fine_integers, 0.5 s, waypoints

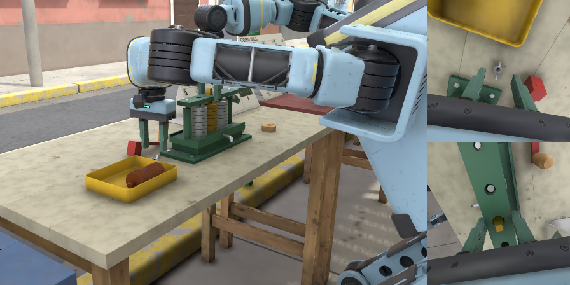R 548 7 957, 0 -1 -100, 100 -6 0, 44. L 592 206 851, -1 0 -100, 100 7 -1, 46. Base. Camera -99 1039 1201, 50 -81 -30, -85 -53 1
54846,738,95746,22801,21499,-46,4387,59223,20624,85056,-21355,-22998,100,4573,0,0,0

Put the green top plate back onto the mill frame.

54763,772,95445,22811,21521,-22,2978,59176,20625,85090,-21360,-23003,92,4573,8,2,0
